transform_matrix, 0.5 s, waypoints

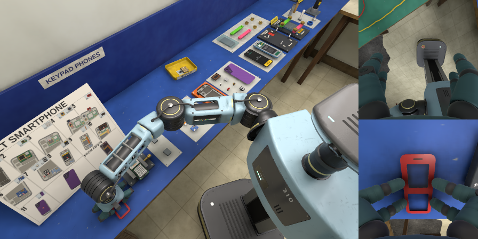R 595 -138 801, 0 0 -100, -87 -50 0, 37, tips 19 -26 110, 19 27 111, -19 26 111, -19 -26 110. L 363 195 1124, 0 0 -100, 0 -100 0, 112, tips 19 66 131, 19 -66 131, -19 -66 131, -19 66 131. Base. Camera 434 82 1600, -17 -53 -83, -96 28 2
right matrix: 0.498 -0.867 0.003 0.595 -0.867 -0.498 -0.004 -0.138 0.005 -0.001 -1.000 0.801; gripper: 0.037; thumb: 0.019 -0.026 0.110; index: 0.019 0.027 0.111; middle: -0.019 0.026 0.111; ring: -0.019 -0.026 0.110
left matrix: 1.000 0.000 -0.002 0.363 0.000 -1.000 -0.001 0.195 -0.002 0.001 -1.000 1.124; gripper: 0.112; thumb: 0.019 0.066 0.131; index: 0.019 -0.066 0.131; middle: -0.019 -0.066 0.131; ring: -0.019 0.066 0.131
base: 0.000 0.000 0.000

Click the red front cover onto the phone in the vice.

right matrix: 0.497 -0.868 0.004 0.595 -0.868 -0.497 -0.004 -0.137 0.005 -0.001 -1.000 0.797; gripper: 0.018; thumb: 0.019 -0.005 0.094; index: 0.019 -0.002 0.087; middle: -0.019 -0.002 0.086; ring: -0.019 0.003 0.086
left matrix: 1.000 0.001 -0.002 0.363 0.001 -1.000 -0.001 0.195 -0.002 0.001 -1.000 1.124
